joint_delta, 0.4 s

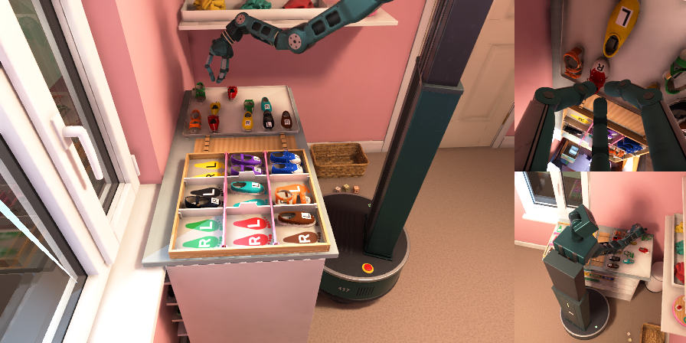R joints 21 46 53 42 -64 149, 672 -101 167, 11 36 -92, -97 -14 -17, 13, tips 0 -15 152, 13 7 153, -13 7 152. Torso joints 663. Base. Camera 145 1092 758, 22 -73 -65, -96 -28 -1

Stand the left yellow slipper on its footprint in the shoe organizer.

R500500510496493507501t500500500i500500500m500501500 T458 B500500500
